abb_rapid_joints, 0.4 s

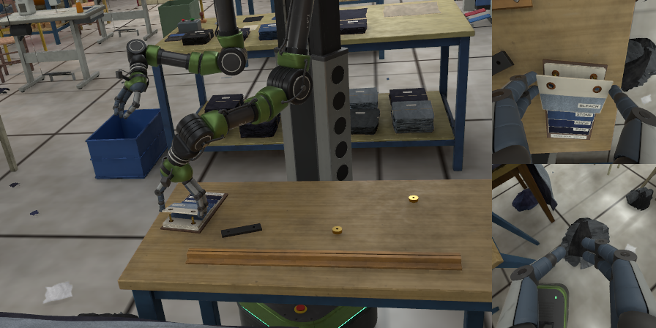R joints 44 -9 115 58 -107 43, 453 -356 1033, 67 6 -74, 9 -100 0, 24, tips 0 -21 145, 12 20 147, -12 20 147. L joints 1 11 82 34 -71 112, 585 180 914, 7 5 -100, 51 -86 0, 106, tips 0 62 145, 12 -61 146, -12 -61 147. Torso joints 779. Base. Camera 1219 1368 1670, -53 -73 -44, -77 63 -12
T_ROB_R: MoveAbsJ [43.8,-9.3,114.6,57.9,-107.0,42.7], vmax, fine, tool0;
T_ROB_R: g_MoveTo 24.0;
T_ROB_R: Set_thumb [0.0,-21.1,145.4];
T_ROB_R: Set_index [11.5,20.0,147.0];
T_ROB_R: Set_middle [-11.5,20.0,147.0];
T_ROB_L: MoveAbsJ [1.3,11.0,81.5,34.1,-70.5,112.1], vmax, fine, tool0;
T_ROB_L: g_MoveTo 105.6;
T_ROB_L: Set_thumb [0.0,62.1,145.3];
T_ROB_L: Set_index [11.5,-60.7,146.3];
T_ROB_L: Set_middle [-11.5,-60.5,146.5];
Set_torso [779.1];
Set_base [0.0,0.0,0.0];

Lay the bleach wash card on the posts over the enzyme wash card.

T_ROB_R: MoveAbsJ [43.8,-9.3,114.7,58.0,-107.1,42.6], vmax, fine, tool0;
T_ROB_R: g_MoveTo 24.1;
T_ROB_R: Set_thumb [0.0,-21.4,145.5];
T_ROB_R: Set_index [11.5,19.9,147.0];
T_ROB_R: Set_middle [-11.5,19.9,147.0];
T_ROB_L: MoveAbsJ [2.3,12.8,78.7,35.2,-70.9,111.1], vmax, fine, tool0;
T_ROB_L: g_MoveTo 101.9;
T_ROB_L: Set_thumb [0.0,59.7,146.1];
T_ROB_L: Set_index [11.5,-59.1,146.5];
T_ROB_L: Set_middle [-11.5,-58.9,147.2];
Set_base [0.2,-0.1,0.0];
